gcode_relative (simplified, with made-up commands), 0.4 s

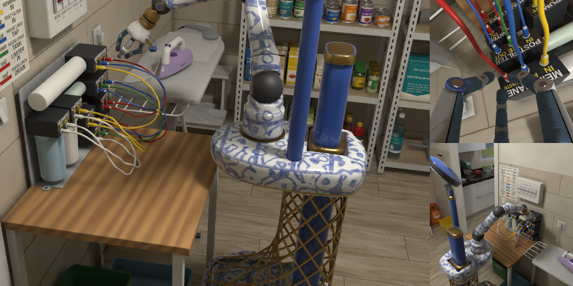R 624 -185 339, 61 0 -79, 68 52 52, 26, tips 0 -21 147, 17 11 147, -19 11 147. Base. Camera -54 1747 1075, 14 -87 -48, -98 -18 4

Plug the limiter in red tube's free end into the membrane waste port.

G91 G1 X-63.8 Y22.7 Z16.3 A0.0 B0.0 C0.0 S24.1
M100 (thumb) 0.0 -0.1 -0.9
M100 (base) -0.3 0.0 0.0
